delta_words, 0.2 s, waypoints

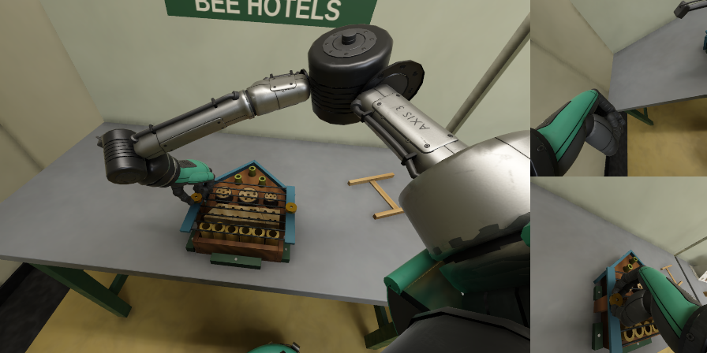R -151 399 338, -1 100 0, 56 1 83, 17, tips 12 30 123, 24 61 125, 5 63 125, -10 43 56, -22 42 51. L -471 238 80, 0 100 0, 32 0 -95, 0, tips 22 -44 80, 17 -48 125, 6 -43 74, -10 -41 66, -22 -39 60. Base. Head -28 39. Camera 510, 3 69 72, 100 -5 0

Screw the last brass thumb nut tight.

R right 2 near 1 cw 5 close 14t509530487i497484493m500483492r500499500l500500500 L right 1 near 1 tipaway 0t500500500i500500500m500500501r500500500l500500501 B500500500 E500500
